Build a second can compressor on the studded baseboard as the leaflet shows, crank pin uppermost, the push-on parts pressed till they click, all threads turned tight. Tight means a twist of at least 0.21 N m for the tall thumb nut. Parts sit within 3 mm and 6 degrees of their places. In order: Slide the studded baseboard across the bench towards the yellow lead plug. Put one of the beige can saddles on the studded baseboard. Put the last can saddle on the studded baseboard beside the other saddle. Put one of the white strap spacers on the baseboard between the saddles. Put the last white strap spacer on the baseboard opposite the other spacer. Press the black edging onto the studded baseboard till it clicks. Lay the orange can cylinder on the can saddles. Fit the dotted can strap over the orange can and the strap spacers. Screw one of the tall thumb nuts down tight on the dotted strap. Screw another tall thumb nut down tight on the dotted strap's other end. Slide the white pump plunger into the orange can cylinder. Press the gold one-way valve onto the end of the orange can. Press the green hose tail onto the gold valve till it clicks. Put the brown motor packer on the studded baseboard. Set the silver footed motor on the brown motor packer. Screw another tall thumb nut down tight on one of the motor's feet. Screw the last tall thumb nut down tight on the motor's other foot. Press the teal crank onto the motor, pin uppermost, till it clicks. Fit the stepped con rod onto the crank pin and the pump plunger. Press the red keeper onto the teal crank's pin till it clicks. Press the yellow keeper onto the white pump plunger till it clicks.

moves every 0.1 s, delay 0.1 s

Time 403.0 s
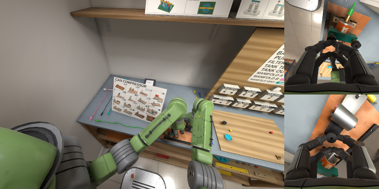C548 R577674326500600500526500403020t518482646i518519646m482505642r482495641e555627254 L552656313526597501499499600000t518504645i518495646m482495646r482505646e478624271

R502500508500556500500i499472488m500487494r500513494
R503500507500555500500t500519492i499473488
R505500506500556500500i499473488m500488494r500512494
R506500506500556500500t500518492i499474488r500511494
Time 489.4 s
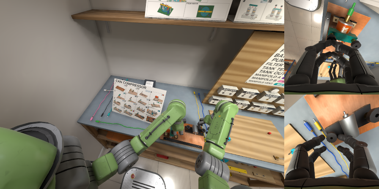C548 R609677324500600500421500561033t518476646i518524646m482523647r482476646e568631262 L552659313526597501499499600000t518504645i518495646m482495646r482505646e477627271

hold
hold
Rt500502500i500498500m500497500r500502500
R499499499500502500500t500508500i500492500m500492500r500508500
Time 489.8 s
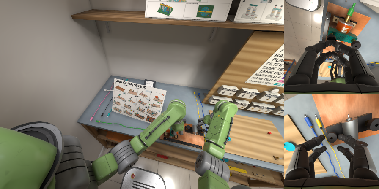C548 R609677324500600500413500550033t518476646i518524646m482523647r482476646e568631262 L552659313526597501499499600000t518504645i518495646m482495646r482505646e477627271

R500499499500503500500t500506500i500495500m500495500r500505500
R500500500500505500500t500507498i500489497m500489497r500511497
R501500499500509500500t500516493i500476490m500478490r500522490
R501500499500514500500t500525488i500464481m500467482r500532482
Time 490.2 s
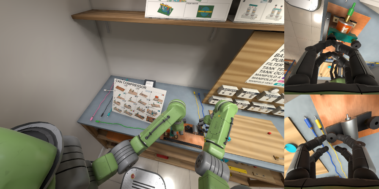C548 R609677324500600500416500555023t518480646i518519646m482514645r482486645e568631262 L552659313526597501499499600000t518504645i518495646m482495646r482505646e477627271

R503500498500523500500t501525487i500465480m500474484
R503499496500531500500t501527487i500463480m500477486r500523487
R503499495500533500500
R502499495500532500500
